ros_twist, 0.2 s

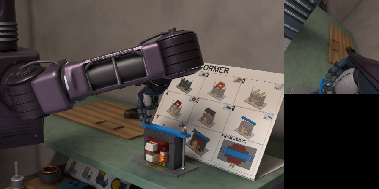R 440 -2 123, -1 0 -100, 14 99 0, 13, tips 12 26 104, 20 52 105, 5 52 105, -8 34 55, -18 33 50. Base. Camera -156 -1007 454, 49 84 -22, 87 -50 1

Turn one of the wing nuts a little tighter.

twist: {linear: {x: 0.001, y: 0.003, z: 0.004}, angular: {x: -0.01, y: 0.01, z: -1.27}}
gripper: {position: 0.013}
thumb: {thumb_x: 0.000, thumb_y: 0.000, thumb_z: 0.000}
index: {index_x: 0.000, index_y: 0.000, index_z: 0.000}
middle: {middle_x: 0.000, middle_y: 0.000, middle_z: 0.000}
ring: {ring_x: 0.000, ring_y: 0.000, ring_z: 0.000}
little: {little_x: 0.000, little_y: 0.000, little_z: 0.000}
cmd_vel: {linear: {x: 0.000, y: 0.000}, angular: {z: 0.00}}
